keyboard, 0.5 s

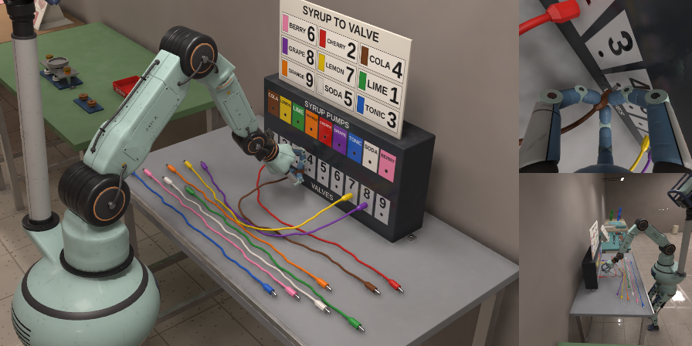R 112 1028 1681, 56 70 44, 81 -36 -47, 13, tips 0 -16 132, 11 6 132, -13 7 133. Base. Camera 1101, 0 52 85, 100 0 0

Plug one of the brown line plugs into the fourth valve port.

> d9 f3 w1 k1 q1 x13
